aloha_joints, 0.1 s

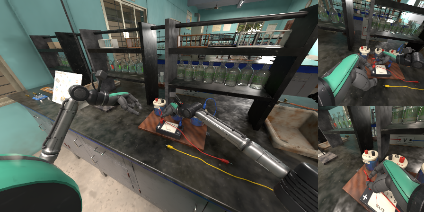R joints 72 0 -73 62 58 -37 62, 577 240 112, -13 69 -71, 97 22 4, 1, tips 16 35 124, 16 58 126, 7 45 64, -10 43 57, -22 41 51. L joints 4 42 31 128 73 -83 46, 432 297 222, 18 -69 -70, -97 -25 0, 16, tips 15 -25 124, 15 -69 126, 6 -44 74, -10 -40 66, -22 -39 60. Torso joints 290. Base. Head 25 28. Camera 118 39 487, 76 37 -53, 42 -91 -3
[0.066, 0.730, 0.548, 2.237, 1.280, -1.445, 0.796, 0.16, 0.015, -0.025, 0.124, 0.015, -0.069, 0.126, 0.006, -0.044, 0.074, -0.010, -0.040, 0.066, -0.022, -0.039, 0.060, 1.260, 0.000, -1.270, 1.087, 1.012, -0.639, 1.081, 0.01, 0.016, 0.035, 0.124, 0.016, 0.058, 0.126, 0.007, 0.045, 0.064, -0.010, 0.043, 0.057, -0.022, 0.041, 0.051, 0.290, 0.000, 0.000, 0.000, 0.435, 0.487]

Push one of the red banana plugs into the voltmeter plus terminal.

[0.067, 0.730, 0.547, 2.236, 1.280, -1.444, 0.796, 0.16, 0.016, -0.025, 0.124, 0.016, -0.068, 0.126, 0.006, -0.044, 0.074, -0.010, -0.041, 0.066, -0.022, -0.039, 0.059, 1.258, -0.002, -1.271, 1.085, 1.004, -0.638, 1.089, 0.00, 0.016, 0.042, 0.123, 0.017, 0.051, 0.123, 0.007, 0.045, 0.064, -0.010, 0.043, 0.057, -0.021, 0.041, 0.052, 0.289, 0.000, 0.000, 0.000, 0.434, 0.487]
